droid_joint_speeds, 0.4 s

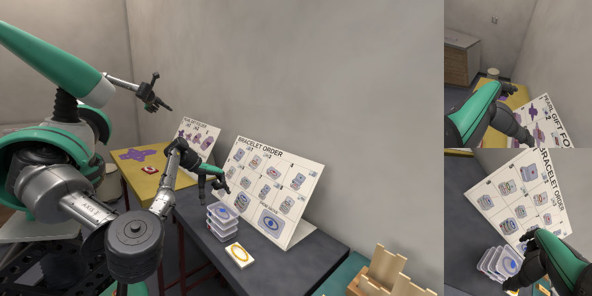R joints 76 50 -66 128 36 -95 44, 504 -155 125, 15 -35 -93, 96 26 6, 64, tips 15 -7 124, 15 101 125, 7 44 74, -10 40 66, -21 39 60. L joints 25 132 11 138 -100 104 0, 393 412 354, 71 41 -58, 50 -86 0, 96, tips 15 12 123, 21 -106 124, 4 -106 125, -13 -107 122, -28 -104 102. Torso joints 195. Base. Camera 293 -753 521, 34 88 -32, 94 -35 3

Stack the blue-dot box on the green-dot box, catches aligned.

[0.07, -0.18, 0.23, 0.29, 0.08, -0.12, 0.35, 0.28, 0.000, 0.000, 0.000, 0.000, 0.000, 0.000, 0.000, 0.000, 0.000, 0.000, 0.000, 0.000, 0.000, 0.000, 0.000, 0.00, 0.00, 0.01, -0.01, 0.01, 0.00, 0.00, 0.00, 0.000, 0.000, 0.000, 0.000, 0.000, 0.000, 0.000, 0.000, 0.000, 0.000, 0.000, 0.000, 0.000, 0.000, 0.000, -0.002, 0.000, 0.000, 0.000]
